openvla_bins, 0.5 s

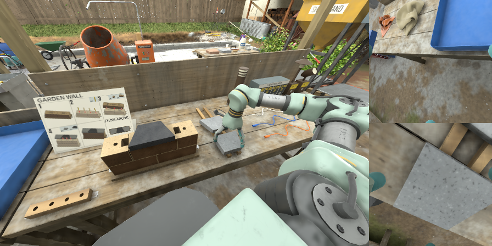R 224 72 646, 0 75 66, 95 -21 23, 138, tips 0 -67 146, 71 41 146, -71 41 147. L -669 221 60, -76 23 61, 54 -31 79, 142, tips 0 82 146, 71 -41 147, -71 -41 147. Base. Head -33 41. Camera 1373, 0 -75 -66

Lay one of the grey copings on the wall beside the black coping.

128 128 128 128 128 128 238 128 133 127 128 128 128 128 128 128 128 128 128 128 128 128 255 128 128 128 128 128 128 128 128 128 128 128 128 128 128
